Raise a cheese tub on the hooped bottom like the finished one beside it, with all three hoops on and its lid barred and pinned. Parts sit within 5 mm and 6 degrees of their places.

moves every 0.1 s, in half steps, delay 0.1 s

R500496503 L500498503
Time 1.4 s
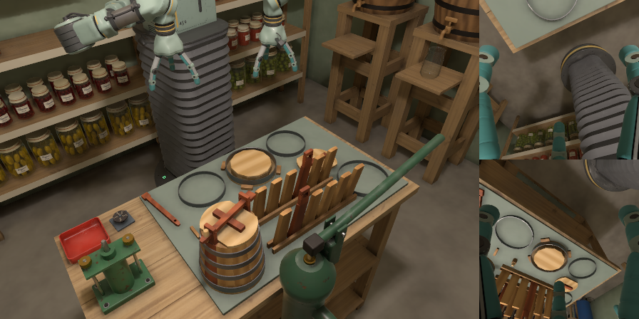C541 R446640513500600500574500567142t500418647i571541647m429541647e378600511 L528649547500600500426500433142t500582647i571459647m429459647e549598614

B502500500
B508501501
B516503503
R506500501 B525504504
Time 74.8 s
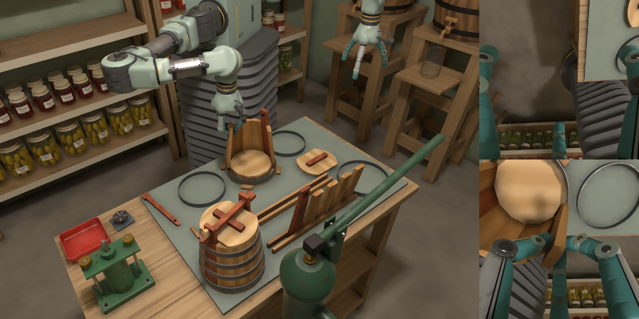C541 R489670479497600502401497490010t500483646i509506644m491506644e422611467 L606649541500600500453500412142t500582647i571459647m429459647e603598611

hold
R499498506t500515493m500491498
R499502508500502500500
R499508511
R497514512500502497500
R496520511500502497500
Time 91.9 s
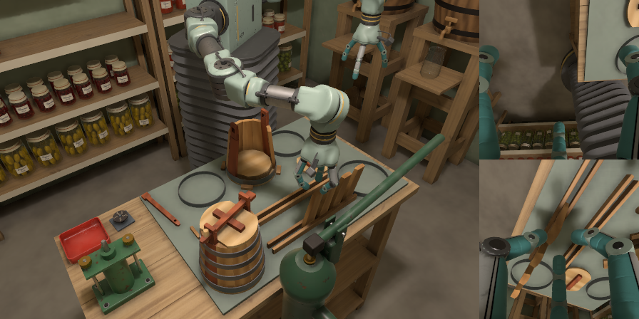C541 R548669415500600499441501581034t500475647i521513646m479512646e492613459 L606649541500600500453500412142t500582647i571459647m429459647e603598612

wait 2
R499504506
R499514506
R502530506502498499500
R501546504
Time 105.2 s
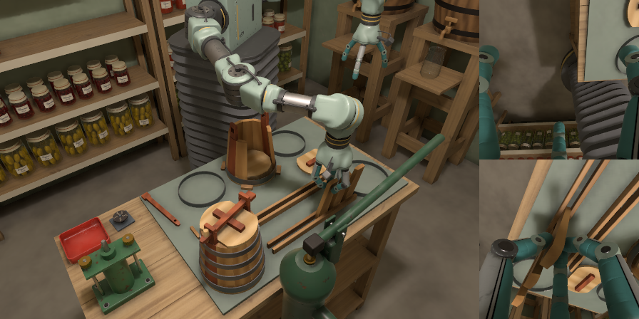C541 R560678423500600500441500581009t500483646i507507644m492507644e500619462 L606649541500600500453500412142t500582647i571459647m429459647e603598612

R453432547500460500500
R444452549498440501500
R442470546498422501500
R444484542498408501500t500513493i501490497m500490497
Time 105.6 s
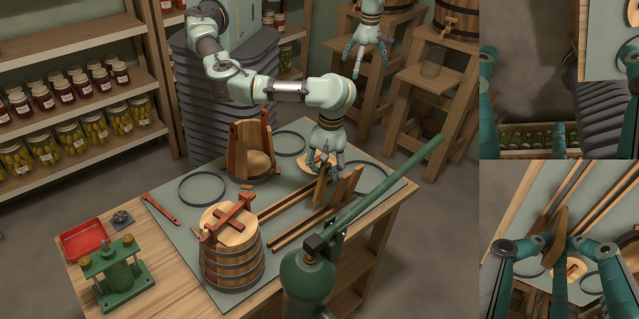C541 R554668429500600499429501570009t500483646i508506644m492506644e489614458 L606649541500600500453500412142t500582647i571459647m429459647e603598612

R445494536500400503500
R446498535500396503500
R446498532500394503500
R446498532501392502500
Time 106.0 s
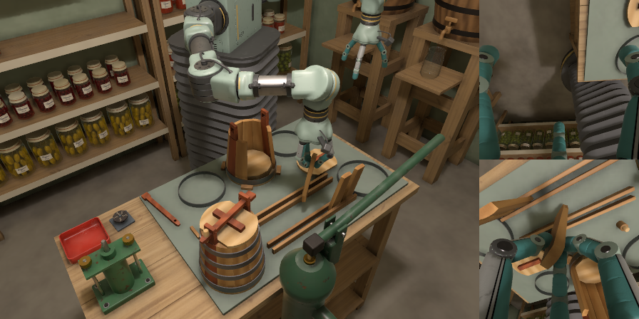C541 R545666435500600498402500521009t500483646i508506644m492506644e476612456 L606649541500600500453500412142t500582647i571459647m429459647e603598612

R445498531500392503500
R446498532500394503500
R448498531498396501500
R450498530500398503500
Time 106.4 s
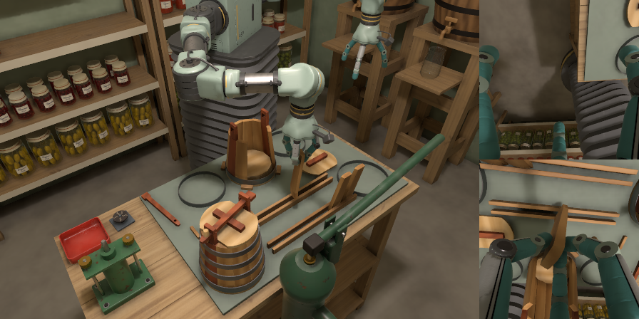C541 R537667439500600498406499466009t500483646i508506644m492506644e467610455 L606649541500600500453500412142t500582647i571459647m429459647e603598612

R450498530500400503500
R450498530500404503500
R451498529500408503500
R450500530500412503500
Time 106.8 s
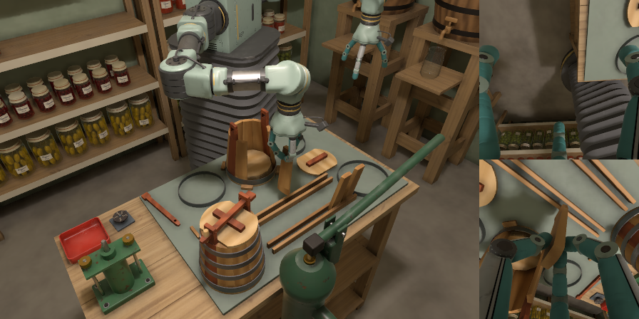C541 R531667442500600497431498428009t500483646i508506644m492506644e461609455 L606649541500600500453500412142t500582647i571459647m429459647e603598612

R451498529500416503500
R451498529500420503500
R451498531500424503500
R446500538500432503500
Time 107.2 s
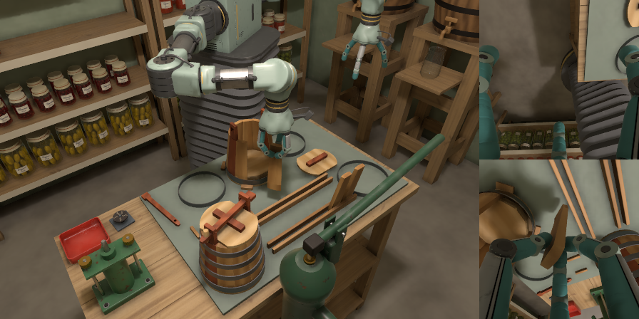C541 R523667446500600497469497405009t500483646i508506644m492506644e453608456 L606649541500600500453500412142t500582647i571459647m429459647e603598612

R442502549500440503500
R443506566500456503500
R448510579500468503500
R462510578
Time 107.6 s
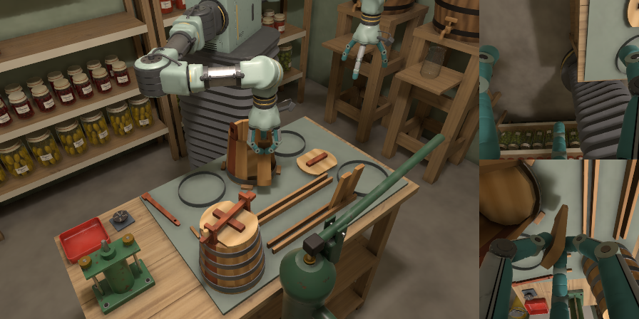C541 R515668452500600496502496400009t500483646i508506644m492506644e445609458 L606649541500600500453500412142t500582647i571459647m429459647e603598612

R478508566
R488504543
hold
hold
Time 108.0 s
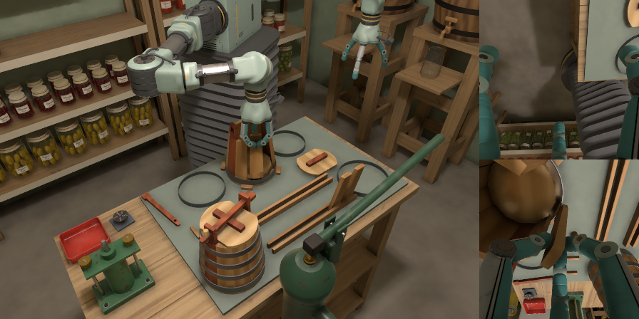C541 R511670463499600496510496401009t500483646i508506644m492506644e441609459 L606649541500600500453500412142t500582647i571459647m429459647e603598612

hold
hold
R497498505502500499500
R494500505
R489506506503498498500
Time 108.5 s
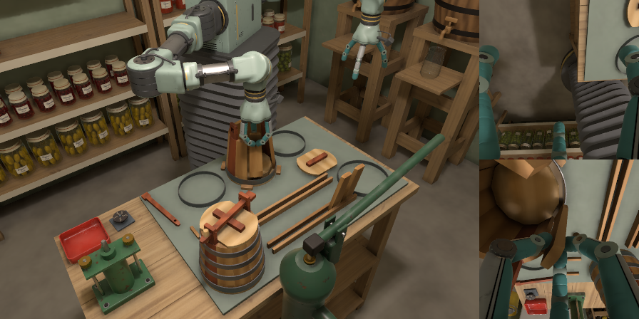C541 R510670464499600497510497401009t500483646i508506644m492506644e440609459 L606649541500600500453500412142t500582647i571459647m429459647e603598611

R487512506
R488518507503498498500
R491524505
R495528504
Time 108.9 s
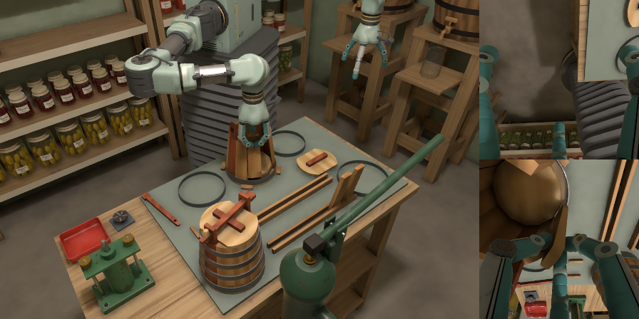C541 R509672464500600498511498401009t500483646i508506644m492506644e438610460 L606649541500600500453500412142t500582647i571459647m429459647e603598611

R498528504
R500526503501500502500
R500520503t500511495i500494499m500494499
R500512503t500504499i500498500m500498500
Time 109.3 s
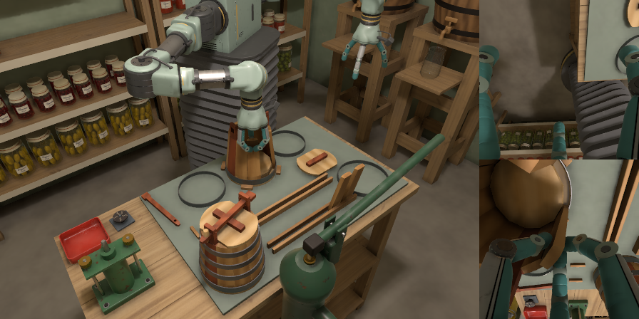C541 R508676464500600499511499401009t500482646i508506644m492506644e438610460 L606649541500600500453500412142t500582647i571459647m429459647e603598611

Rt500499500i501500500m499500500
Rt500498500i502501500m498501500
Rt500497500i504501500m497501500
Rt500496499i505502500m495502500
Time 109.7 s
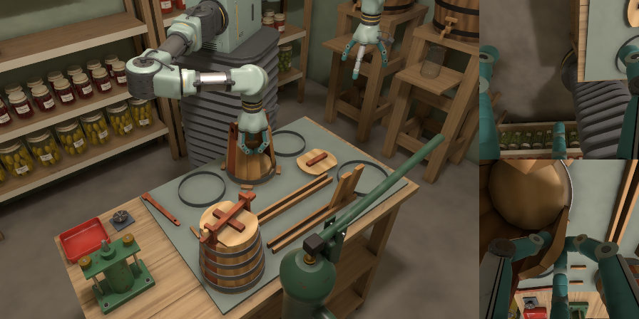C541 R508678464500600499511499401012t500480646i509507644m491507644e439611460 L606649541500600500453500412142t500582647i571459647m429459647e603598611

Rt500494500i509504502m490505502
Rt500496500i509504502m490505502
Ri508504502
Rm495502501
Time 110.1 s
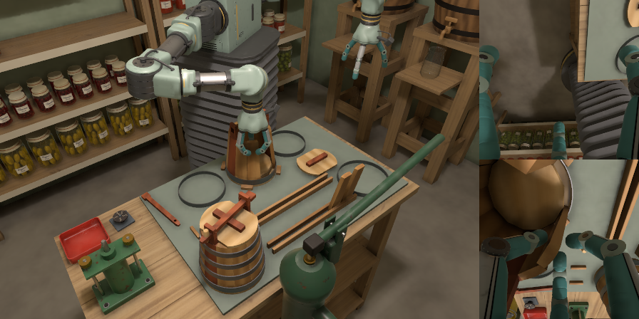C541 R508678464500600499511499401026t500475646i516510645m483511646e439611460 L606649541500600500453500412142t500582647i571459647m429459647e603598611

hold
hold
hold
Ri501500500
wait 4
R498498501
hold
hold
hold
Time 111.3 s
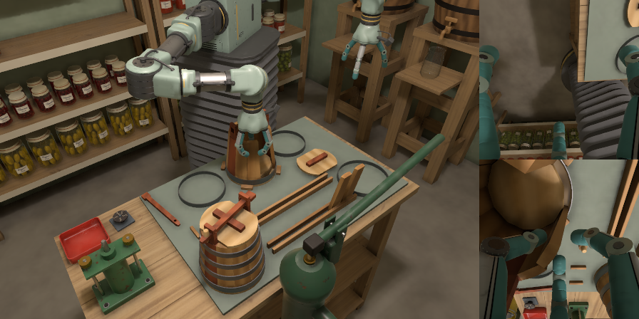C541 R508678464500600499511499401034t500475646i521512646m479512646e439611460 L606649541500600500453500412142t500582647i571459647m429459647e603598611

R500482503
R500464503500502500500
R505434503499506498500
R512414506500516500500
R530410509500536500500
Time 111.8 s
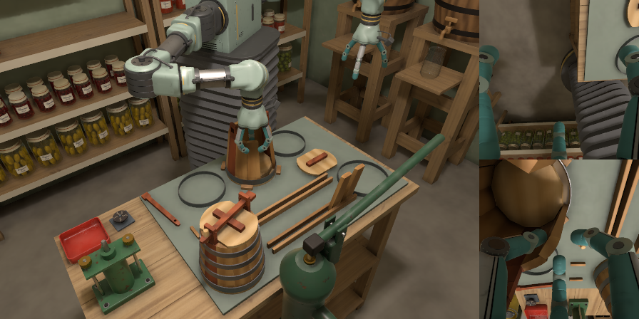C541 R509673464500600499509499400034t500475646i521512646m479512646e438610460 L606649541500600500453500412142t500582647i571459647m429459647e603598611

R548418513500558500500
R566438509500580500500
R578456505499594498500
R585470494500604497500
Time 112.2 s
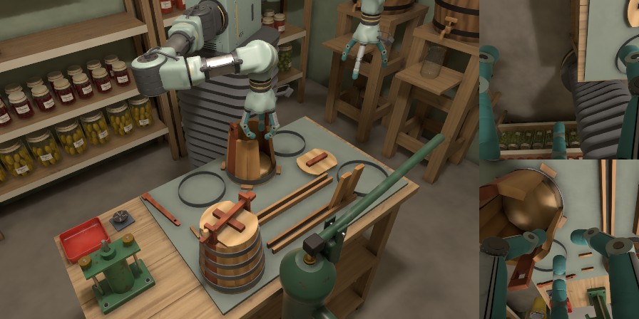C541 R516662465500600499480499402034t500475646i521512646m479512646e444608458 L606649541500600500453500412142t500582647i571459647m429459647e603598611

R586480486500606497500
R587486477500608497500
R586490470500608500500
R588494466499610498500
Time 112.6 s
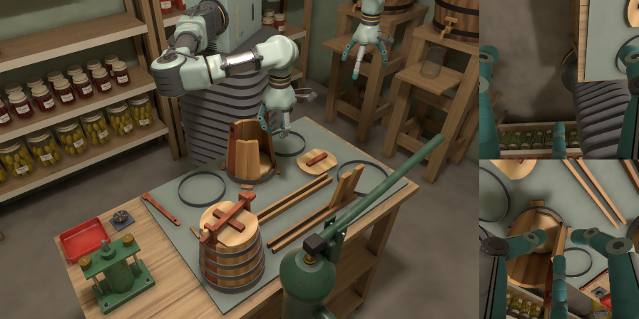C541 R531659462500600500427500432034t500475646i521512646m479512646e461608455 L606649541500600500453500412142t500582647i571459647m429459647e603598611

R587496462499610498500
R587496459499610498500
R586496457499608498500
R586496457500606497500
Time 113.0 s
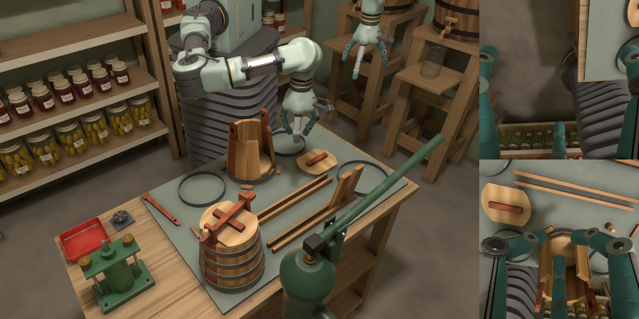C541 R542659456500600499403500476034t500475646i521512646m479512646e470609455 L606649541500600500453500412142t500582647i571459647m429459647e603598611

R583500457499604498500
R581504454499600498500
R577508452499596498500
R573514447499590498500
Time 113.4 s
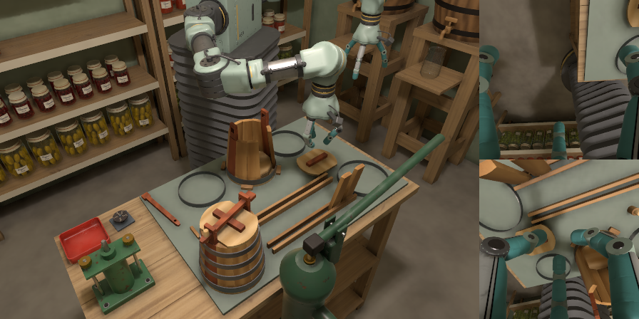C541 R555659449500600499404500529034t500475646i521512646m479512646e484610457 L606649541500600500453500412142t500582647i571459647m429459647e603598612

R568522441499584498500
R563532435499576498500
R555540431499566498500
R541540439499550498500
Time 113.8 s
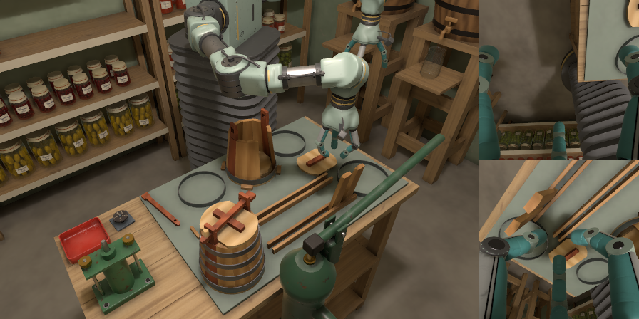C541 R566663439500600500426501567034t500475646i521512646m479512646e497612460 L606649541500600500453500412142t500582647i571459647m429459647e603598612

R528534452499536498500
R515520470
hold
hold
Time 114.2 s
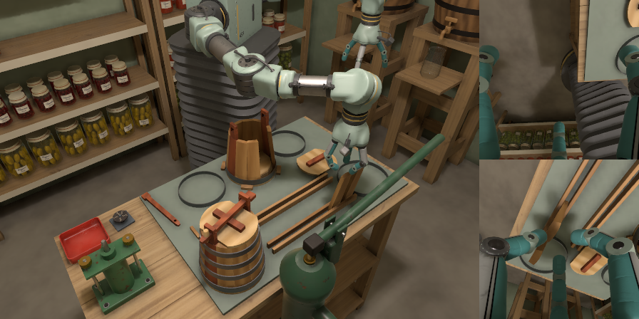C541 R571668431501600500440501580034t500475646i521512646m479512646e507614465 L606649541500600500453500412142t500582647i571459647m429459647e603598612

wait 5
R498496507
hold
hold
hold
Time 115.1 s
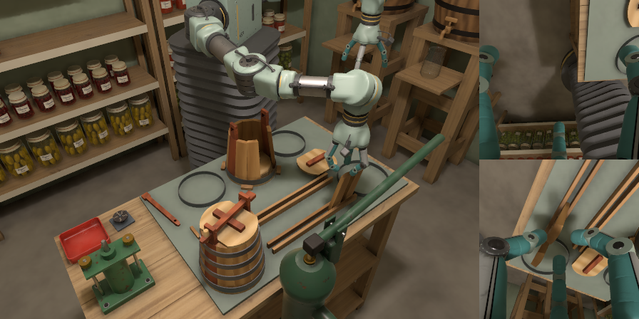C541 R571668431501600499441501581034t500475646i521512646m479512646e508614465 L606649541500600500453500412142t500582647i571459647m429459647e603598612

R498504504
R498514504
R498532504
R498548504500500503500
R498554504
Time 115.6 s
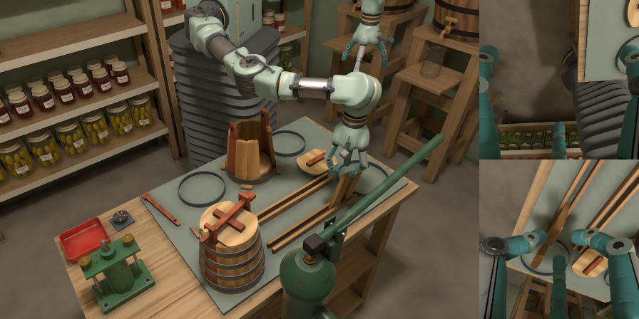C541 R571670431501600499441501581034t500475646i521512646m479512646e508615465 L606649541500600500453500412142t500582647i571459647m429459647e603598612

R498552504t500504500i498499500m503498500
R498538504t500511500i491495500m510494500
R497524505t500511500
Ri491495500m506496500
